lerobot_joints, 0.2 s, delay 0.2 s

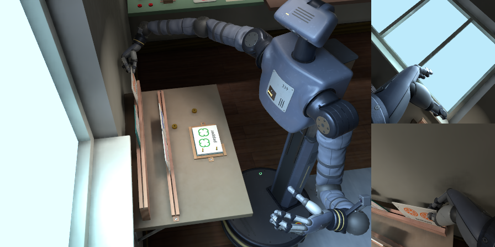R joints 43 72 -47 36 139 -67 -22, 525 -630 206, 14 71 -69, 95 -30 -12, 0, tips 15 39 124, 24 53 126, 6 53 125, -10 40 63, -21 39 57. L joints -3 12 62 128 104 -70 36, 392 380 443, 48 -87 13, -83 -50 -26, 96, tips 15 12 123, 21 -106 124, 4 -106 125, -13 -107 122, -28 -104 102. Torso joints 785. Camera 826 687 1313, -27 -60 -75, -90 43 -2
{"right_j1.pos": 43.2, "right_j2.pos": 72.3, "right_j3.pos": -47.3, "right_j4.pos": 36.4, "right_j5.pos": 138.6, "right_j6.pos": -66.6, "right_j7.pos": -21.9, "right_grip.pos": 0, "right_thumb_x.pos": 15.0, "right_thumb_y.pos": 39.5, "right_thumb_z.pos": 124.4, "right_index_x.pos": 23.6, "right_index_y.pos": 52.5, "right_index_z.pos": 126.2, "right_middle_x.pos": 6.2, "right_middle_y.pos": 53.2, "right_middle_z.pos": 124.7, "right_ring_x.pos": -9.7, "right_ring_y.pos": 40.0, "right_ring_z.pos": 62.9, "right_little_x.pos": -21.1, "right_little_y.pos": 39.0, "right_little_z.pos": 57.4, "left_j1.pos": -2.7, "left_j2.pos": 12.4, "left_j3.pos": 61.6, "left_j4.pos": 127.6, "left_j5.pos": 104.0, "left_j6.pos": -69.9, "left_j7.pos": 36.3, "left_grip.pos": 100, "left_thumb_x.pos": 15.0, "left_thumb_y.pos": 12.0, "left_thumb_z.pos": 123.1, "left_index_x.pos": 21.1, "left_index_y.pos": -105.6, "left_index_z.pos": 124.2, "left_middle_x.pos": 3.9, "left_middle_y.pos": -106.2, "left_middle_z.pos": 125.3, "left_ring_x.pos": -12.6, "left_ring_y.pos": -106.9, "left_ring_z.pos": 121.5, "left_little_x.pos": -28.2, "left_little_y.pos": -104.4, "left_little_z.pos": 102.2, "t1.pos": 784.5}

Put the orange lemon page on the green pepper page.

{"right_j1.pos": 44.9, "right_j2.pos": 77.8, "right_j3.pos": -48.0, "right_j4.pos": 45.6, "right_j5.pos": 136.1, "right_j6.pos": -65.7, "right_j7.pos": -13.2, "right_grip.pos": 0, "right_thumb_x.pos": 17.0, "right_thumb_y.pos": 54.6, "right_thumb_z.pos": 119.0, "right_index_x.pos": 21.6, "right_index_y.pos": 42.5, "right_index_z.pos": 122.2, "right_middle_x.pos": 5.7, "right_middle_y.pos": 48.9, "right_middle_z.pos": 122.8, "right_ring_x.pos": -9.7, "right_ring_y.pos": 40.0, "right_ring_z.pos": 58.0, "right_little_x.pos": -20.7, "right_little_y.pos": 39.8, "right_little_z.pos": 53.4, "left_j1.pos": -2.8, "left_j2.pos": 12.4, "left_j3.pos": 61.7, "left_j4.pos": 127.6, "left_j5.pos": 104.1, "left_j6.pos": -69.9, "left_j7.pos": 36.3, "left_grip.pos": 100, "left_thumb_x.pos": 15.0, "left_thumb_y.pos": 12.0, "left_thumb_z.pos": 123.1, "left_index_x.pos": 21.1, "left_index_y.pos": -105.6, "left_index_z.pos": 124.2, "left_middle_x.pos": 3.9, "left_middle_y.pos": -106.2, "left_middle_z.pos": 125.3, "left_ring_x.pos": -12.6, "left_ring_y.pos": -106.9, "left_ring_z.pos": 121.5, "left_little_x.pos": -28.2, "left_little_y.pos": -104.4, "left_little_z.pos": 102.2, "t1.pos": 784.6}
